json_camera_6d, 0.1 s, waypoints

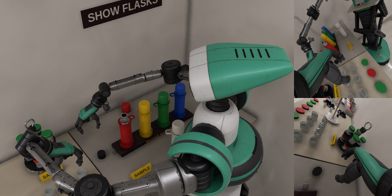R -283 152 1412, 4 80 60, -94 24 -25, 65, tips 15 7 124, 24 88 126, 7 87 126, -10 40 66, -22 39 59. L -296 266 1099, 5 81 59, -77 41 -49, 58, tips 15 -10 124, 24 -83 125, 7 -83 125, -10 -40 66, -22 -39 60. Base. Camera 1116, -3 -80 -60
{"right": {"position": [-0.283, 0.152, 1.412], "rotation": [0.345, 0.548, -0.762, -0.938, 0.237, -0.255], "gripper": 0.065, "thumb": [0.015, 0.007, 0.124], "index": [0.024, 0.088, 0.126], "middle": [0.007, 0.087, 0.126], "ring": [-0.010, 0.040, 0.066], "little": [-0.022, 0.039, 0.059]}, "left": {"position": [-0.296, 0.266, 1.099], "rotation": [0.636, 0.430, -0.641, -0.770, 0.406, -0.492], "gripper": 0.058, "thumb": [0.015, -0.010, 0.124], "index": [0.024, -0.083, 0.125], "middle": [0.007, -0.083, 0.125], "ring": [-0.010, -0.040, 0.066], "little": [-0.022, -0.039, 0.060]}, "base": [0.000, 0.000, 0.000]}

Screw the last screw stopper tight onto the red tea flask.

{"right": {"position": [-0.279, 0.159, 1.414], "rotation": [0.258, 0.566, -0.783, -0.965, 0.185, -0.185], "gripper": 0.060, "thumb": [0.015, 0.012, 0.124], "index": [0.024, 0.086, 0.126], "middle": [0.007, 0.085, 0.125], "ring": [-0.010, 0.040, 0.065], "little": [-0.021, 0.039, 0.059]}, "left": {"position": [-0.296, 0.266, 1.099], "rotation": [0.637, 0.438, -0.635, -0.770, 0.403, -0.495], "gripper": 0.057, "thumb": [0.016, -0.011, 0.124], "index": [0.024, -0.083, 0.125], "middle": [0.007, -0.082, 0.125], "ring": [-0.010, -0.039, 0.065], "little": [-0.021, -0.039, 0.060]}, "base": [0.000, 0.000, 0.001]}
